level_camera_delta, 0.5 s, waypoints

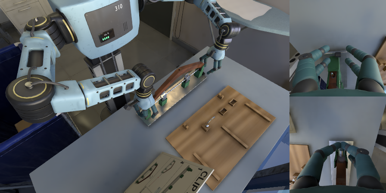R -25 604 322, -2 99 -11, -65 7 76, 0, tips 19 2 129, 19 13 132, -19 36 131, -19 -37 131. L 328 635 613, -20 97 -13, 55 0 -84, 39, tips 19 27 131, 19 -28 131, -19 -28 131, -19 28 131. Base. Camera 682, -3 83 56, 100 4 0

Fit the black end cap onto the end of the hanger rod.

R500500500t500507496i500493498m500500500r500500500 L498521498500502500485t500492500i500508500m500508500r500492500
